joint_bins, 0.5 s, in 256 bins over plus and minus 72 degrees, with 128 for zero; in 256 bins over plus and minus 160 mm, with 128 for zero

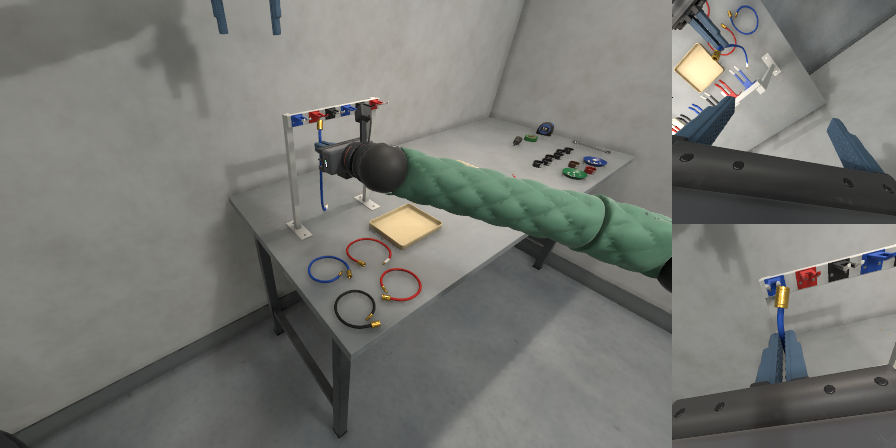R joints 81 24 -80 115 -164 43 67, 763 219 315, 65 75 -14, 76 -66 0, 6. L joints 141 44 -125 82 123 -99 30, 798 379 540, 0 0 -100, 0 100 0, 110. Torso joints 600. Camera 148 25 574, 78 20 -60, 25 -97 0

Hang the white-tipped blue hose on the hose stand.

131 127 127 126 130 127 125 0 128 128 128 128 128 128 128 255 128
